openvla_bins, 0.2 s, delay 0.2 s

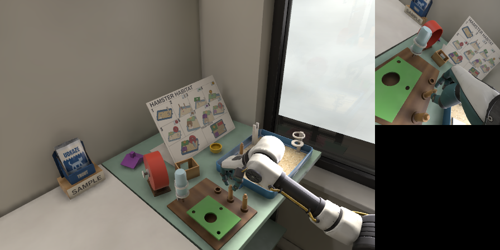R 146 203 846, 3 84 54, -67 -38 64, 8, tips 15 31 124, 15 63 125, 6 44 74, -10 40 66, -22 39 59. Base. Camera 689, -7 -86 -50

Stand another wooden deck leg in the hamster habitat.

128 128 128 128 128 128 1 128 130 128 129 126 128 128 128 128 128 128 128 128 128 128 128 128 128
